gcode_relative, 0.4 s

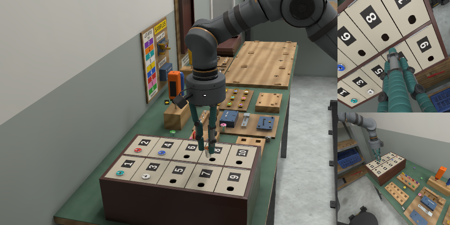R 563 141 199, -1 0 -100, -98 -18 1, 22. Base. Camera 315 1107 755, 31 -85 -41, -95 -32 -6

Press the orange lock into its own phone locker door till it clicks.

G91 G1 X57.5 Y74.5 Z-4.4 A-0.1 B0.1 C-20.0 S0.1
